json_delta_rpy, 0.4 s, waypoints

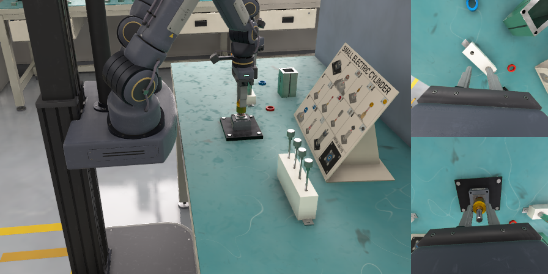R 390 4 103, 0 0 -100, -3 100 0, 30. L 459 259 118, 0 0 -100, 66 -75 0, 36. Base. Camera 136 -1270 680, 9 87 -48, 99 -11 -1

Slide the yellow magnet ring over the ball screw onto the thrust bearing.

{"right": {"position": {"x": -0.7, "y": -0.3, "z": -0.6}, "grip": 0.00}, "left": {"position": {"x": 0.5, "y": -39.0, "z": -9.0}}, "base": {"forward": 0.1, "left": 0.1, "turn_left": 0.0}}
